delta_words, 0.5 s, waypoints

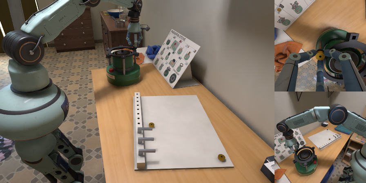R -20 424 1266, 0 100 0, -79 0 -62, 24, tips 0 -20 146, 17 10 146, -17 10 146. Base. Camera 644, 0 53 85, 100 1 0

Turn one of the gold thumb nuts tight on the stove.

R down 1 cw 17 close 17t500510495i486492493m513492494 B500500500
